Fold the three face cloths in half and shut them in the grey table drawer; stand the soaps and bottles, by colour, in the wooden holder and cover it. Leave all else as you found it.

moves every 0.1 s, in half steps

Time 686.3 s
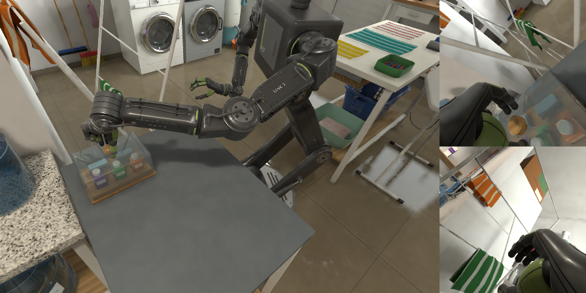C544 R479668521411542482459409492045t515517625i521577625m504577625r488577622l472579610e544621588 L426630380489599492561500421049t515486624i524422625m506422625r490459562l478460556e518589368

Lr500500502l500500502
Lr500500502
Lr500500502
Ll501500501
Lr500501501l501500501
L503492499r500501501
L503482499l500501501
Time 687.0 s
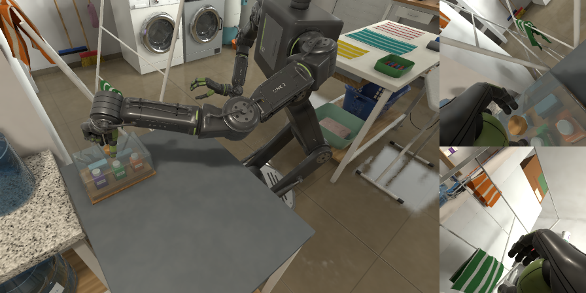C544 R479668521411542482459409492045t515517625i521577625m504577625r488577622l472579610e544621588 L427630380489599492561500421049t515485624i524422625m507422625r490460566l479460559e518589368

L502474501
L502474501
L503474499
L503476499
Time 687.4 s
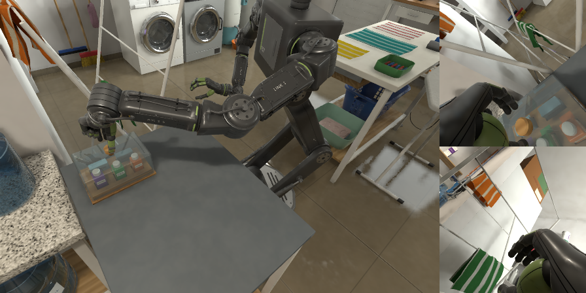C544 R479668521411542482459409492045t515517625i521577625m504577625r488577622l472579610e544621588 L426626380489599492561500421049t515485624i524422625m507422625r490460566l478461560e518587368

L503482499
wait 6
L503498499
hold
hold
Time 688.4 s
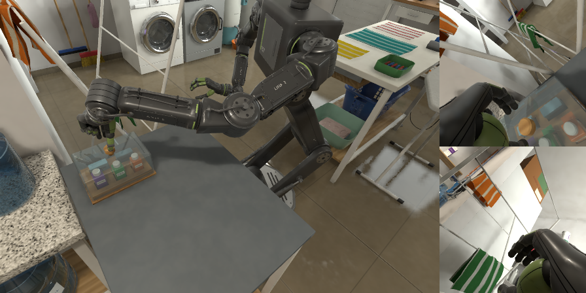C544 R479668521411542482459409492045t515517625i521577625m504577625r488577622l472579610e544621588 L427623380489599492561500421049t515485624i524422625m507422625r490460566l478461560e518586368

L506478499t500505500i500494500m500494500
L510460499
L520452499
L533456497500496500500
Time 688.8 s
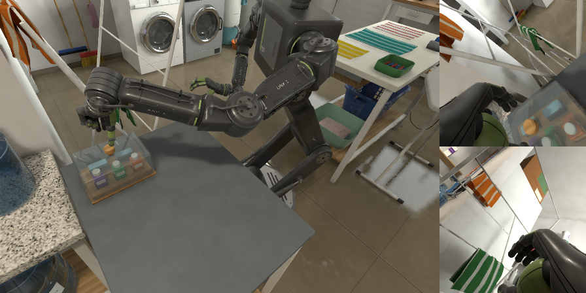C544 R479668521411542482459409492045t515517625i521577625m504577625r488577622l472579610e544621588 L429615380489599491562500421059t515490624i524416625m507416625r490460566l478461560e519584366

L549464494500492500500
L564476486502488501500
L576484482502488501500
L582486479500488500500e577504447
